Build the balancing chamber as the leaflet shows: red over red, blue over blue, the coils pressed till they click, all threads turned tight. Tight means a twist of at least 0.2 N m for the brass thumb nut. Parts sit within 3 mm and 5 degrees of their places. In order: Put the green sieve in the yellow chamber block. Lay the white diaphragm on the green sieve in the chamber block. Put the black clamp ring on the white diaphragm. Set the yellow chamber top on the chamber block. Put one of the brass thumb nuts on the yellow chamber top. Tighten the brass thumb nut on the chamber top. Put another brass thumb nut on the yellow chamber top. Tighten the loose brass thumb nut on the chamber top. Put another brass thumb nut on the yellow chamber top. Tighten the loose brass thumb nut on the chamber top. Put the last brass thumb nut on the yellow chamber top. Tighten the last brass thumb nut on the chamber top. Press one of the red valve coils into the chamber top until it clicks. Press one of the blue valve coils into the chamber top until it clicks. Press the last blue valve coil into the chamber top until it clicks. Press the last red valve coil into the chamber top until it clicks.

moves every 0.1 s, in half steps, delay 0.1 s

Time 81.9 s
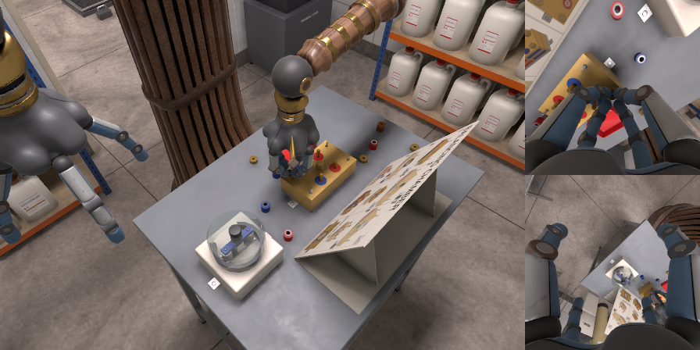C551 R421614336500600500572500569195t500390679i609500679m500609679r391500679e335542397 L508682401500600500435500424013t500516679i516500679m500484679r483500679e577589477

L501498504500408500500
L499500504500408500500
L499500502500410500500
L499498502500410500500
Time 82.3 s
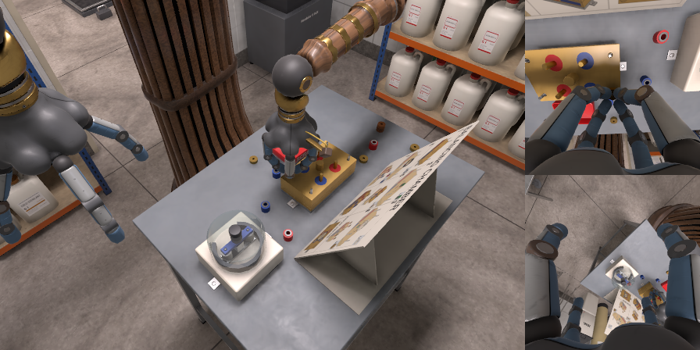C551 R421614336500600500572500569195t500390679i609500679m500609679r391500679e335542397 L508682401500600500501500400013t500516679i516500679m500484679r483500679e577593478

L499498504500408500500e494526500
L499498504500408500500
L501500502500408500500
L499498502500408500500
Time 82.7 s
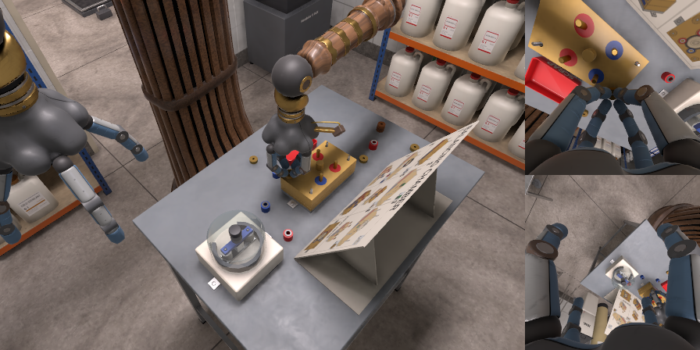C551 R421614336500600500572500569195t500390679i609500679m500609679r391500679e335542397 L508682401500600500566500425013t500516679i516500679m500484679r483500679e577597479

L499504504500406500500
L499510504501404498500
L499510502500424500500
L499504502500462500500
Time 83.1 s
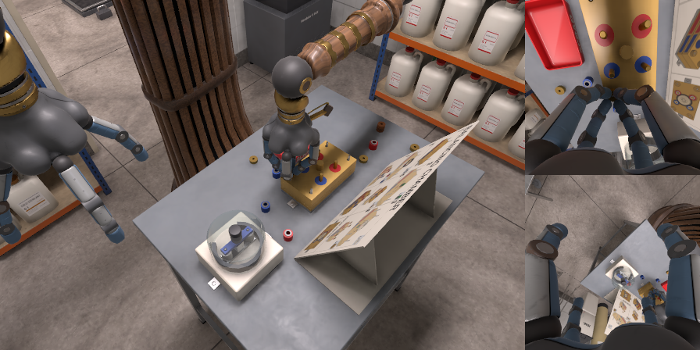C551 R421614336500600500572500569195t500390679i609500679m500609679r391500679e335542397 L508683401500600500598500479013t500516679i516500679m500484679r483500679e576602480

hold
Li500499500
Lr499502500
L501504504500520500500
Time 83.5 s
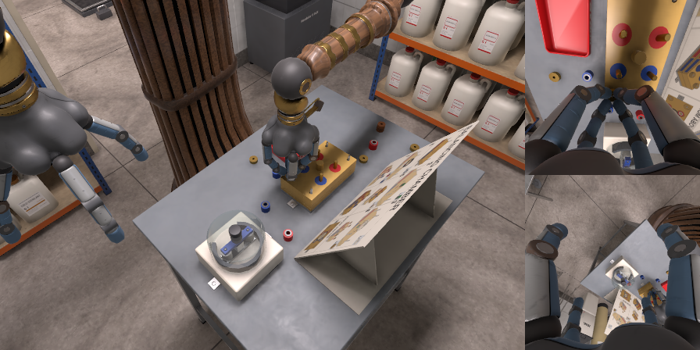C551 R420614336500600500572500569195t500390679i609500679m500609679r391500679e335542397 L508683401500600500600500506013t500516679i516501679m500484679r484499679e576603480

L501508504500556500500
L501512504500584500500m501500501
L499512502500594500500
L501512502500596500500
